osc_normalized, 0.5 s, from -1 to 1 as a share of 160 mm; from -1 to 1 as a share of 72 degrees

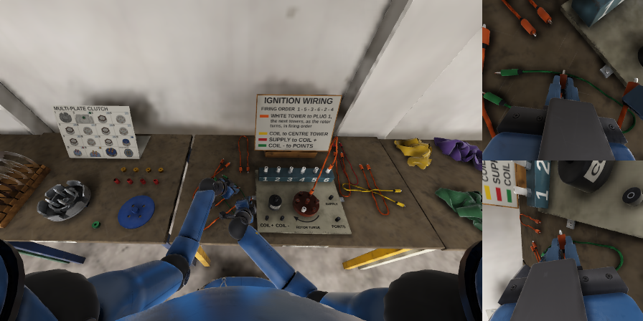R 485 -32 55, 76 -18 -62, -64 -30 -70, 13. L 568 32 12, 39 -46 -80, -77 -64 0, 13. Base. Head 0 52. Camera 105 0 850, 62 0 -79, 0 -100 0

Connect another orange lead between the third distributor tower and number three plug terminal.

[0.002, 0.000, 0.008, 0.000, 0.000, 0.000, 0.99, 0.004, -0.007, 0.432, -0.004, 0.009, 0.009, 0.99, 0.000, 0.000, 0.000, 0.000, 0.000]
